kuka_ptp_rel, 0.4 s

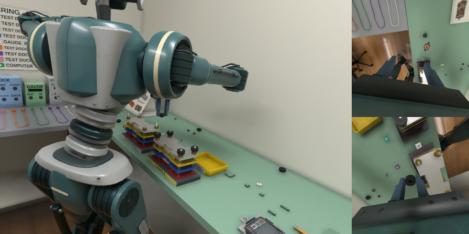R joints 83 27 -88 114 -97 91 -140, 369 -51 979, 0 0 -100, -74 68 0, 27. L joints 124 66 -109 112 107 -96 -96, 400 308 1128, 1 1 -100, 64 -77 0, 72. Torso joints 444. Base. Camera -527 -470 1269, 89 35 -29, 39 -91 11

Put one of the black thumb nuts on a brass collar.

R: PTP_REL {A1 1.71, A2 -16.14, A3 -0.27, A4 -11.16, A5 1.31, A6 0.21, A7 -1.39}
R: GRIP(0.0)
